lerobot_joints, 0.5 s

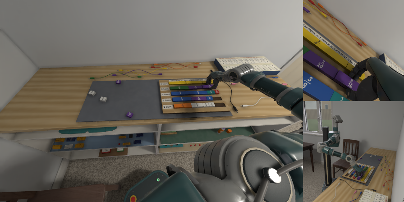R joints 101 112 -114 94 -109 38 -161, 353 -640 37, 5 -3 -100, 88 -47 6, 25, tips 15 27 124, 23 67 125, 6 67 125, -10 43 56, -22 42 51. Torso joints 612. Base. Head -32 52. Camera 114 -45 546, 52 -32 -79, -53 -85 0
{"j1.pos": 101.0, "j2.pos": 112.2, "j3.pos": -113.7, "j4.pos": 94.4, "j5.pos": -108.6, "j6.pos": 37.9, "j7.pos": -160.6, "grip.pos": 26, "thumb_x.pos": 15.2, "thumb_y.pos": 26.7, "thumb_z.pos": 123.7, "index_x.pos": 23.5, "index_y.pos": 67.1, "index_z.pos": 124.9, "middle_x.pos": 5.9, "middle_y.pos": 67.1, "middle_z.pos": 124.9, "ring_x.pos": -10.0, "ring_y.pos": 43.4, "ring_z.pos": 55.8, "little_x.pos": -21.7, "little_y.pos": 41.5, "little_z.pos": 51.3, "t1.pos": 611.7, "forward.pos": 0.0, "left.pos": 0.0, "turn_left.pos": 0.0, "pan.pos": -32.0, "tilt.pos": 52.1}

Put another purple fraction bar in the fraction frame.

{"j1.pos": 100.4, "j2.pos": 112.5, "j3.pos": -110.3, "j4.pos": 95.2, "j5.pos": -107.7, "j6.pos": 40.8, "j7.pos": -161.4, "grip.pos": 32, "thumb_x.pos": 15.0, "thumb_y.pos": 24.4, "thumb_z.pos": 123.8, "index_x.pos": 23.5, "index_y.pos": 69.3, "index_z.pos": 125.0, "middle_x.pos": 5.9, "middle_y.pos": 68.3, "middle_z.pos": 124.9, "ring_x.pos": -10.0, "ring_y.pos": 41.4, "ring_z.pos": 59.8, "little_x.pos": -21.7, "little_y.pos": 40.5, "little_z.pos": 53.3, "t1.pos": 611.6, "forward.pos": 0.0, "left.pos": 0.0, "turn_left.pos": 0.0, "pan.pos": -31.9, "tilt.pos": 52.1}
